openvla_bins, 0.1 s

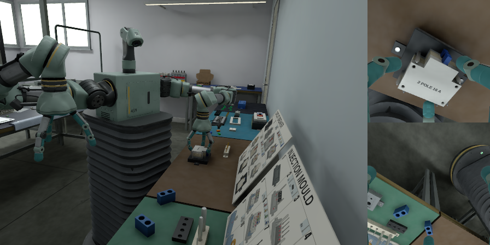R -339 61 658, -3 96 26, 16 -25 95, 142, tips 0 -82 147, 71 41 147, -71 41 147. L 85 123 1175, -4 96 27, 68 22 -70, 82, tips 0 49 147, 41 -25 146, -43 -25 147. Base. Camera 485, 4 -96 -26

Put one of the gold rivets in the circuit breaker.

128 128 128 128 128 128 255 128 128 128 128 128 128 128 128 128 128 124 127 128 128 128 147 128 128 128 128 128 128 128 128 128 128 128 128
